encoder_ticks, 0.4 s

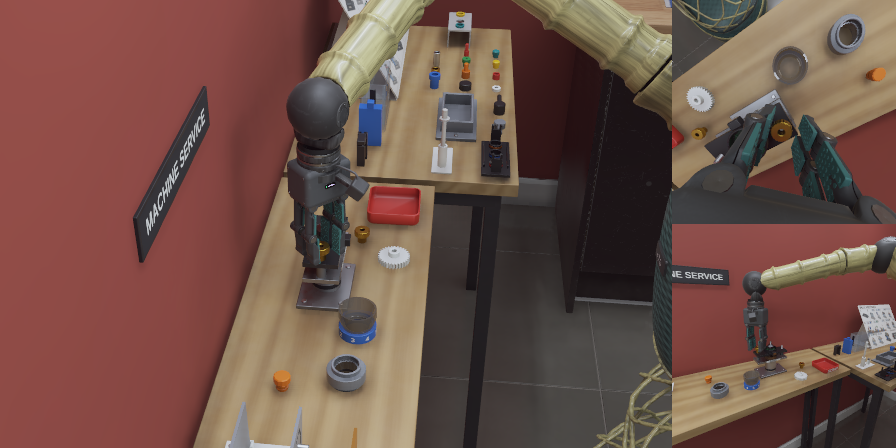R joints 122 21 64 98 -62 -75 -65, 722 28 133, 0 -1 -100, 76 65 0, 34. Torso joints 498. Camera 585 1256 1002, 8 -83 -56, -100 -9 -1
3438,2292,2772,3163,1346,1195,1307,34,498

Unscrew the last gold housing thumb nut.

3500,2256,2687,3161,1416,1254,1841,34,498
